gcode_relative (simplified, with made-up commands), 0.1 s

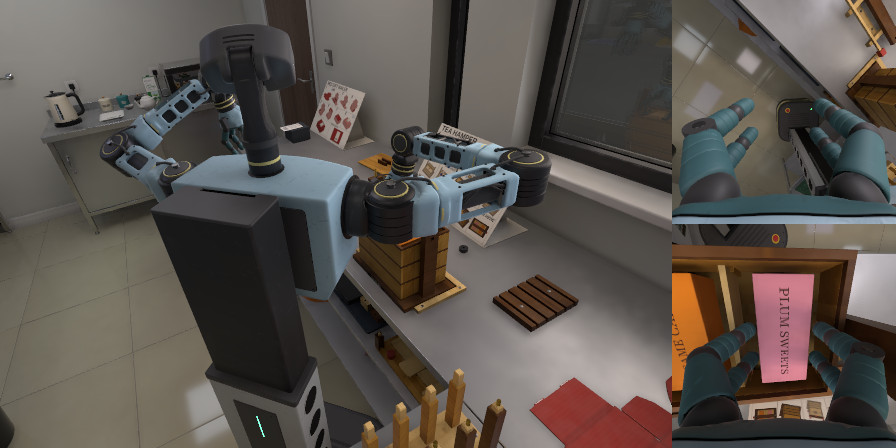R 398 -156 179, -4 18 -98, 67 74 11, 59, tips 18 -37 131, 19 38 131, -19 37 131, -19 -37 131. L 412 300 343, 19 -16 -97, -2 -99 15, 61, tips 19 38 131, 19 -39 131, -19 -38 131, -19 38 131. Base. Camera -498 -382 753, 76 35 -54, 36 -93 -9

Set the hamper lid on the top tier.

T1 G91 G1 X1.2 Y-8.5 Z14.8 A0.0 B-0.9 C0.0 S59.4
T2 G91 G1 X0.0 Y0.0 Z0.0 A0.0 B0.0 C0.0 S60.9
